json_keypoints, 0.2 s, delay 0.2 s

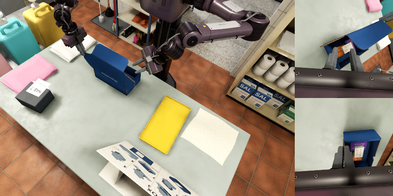R 563 -161 1032, -4 27 -96, -100 -4 3, 2. L 525 150 1099, 24 -62 -75, -44 -76 48, 26. Base. Camera 998 454 1749, -48 -23 -85, -55 83 9
{"right": {"points": [568.6, -192.8, 1147.4, 574.2, -160.4, 1031.5, 552.4, -161.3, 1032.3]}, "left": {"points": [496.3, 223.5, 1189.6, 514.5, 132.1, 1110.6, 534.7, 167.1, 1088.2]}, "base": [0.0, 0.0, 0.000]}

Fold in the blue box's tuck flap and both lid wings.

{"right": {"points": [568.9, -193.5, 1147.6, 573.4, -160.3, 1031.9, 553.3, -161.1, 1032.6]}, "left": {"points": [536.0, 209.4, 1190.0, 521.0, 152.3, 1083.0, 563.3, 170.1, 1077.6]}, "base": [0.0, -0.1, 0.000]}
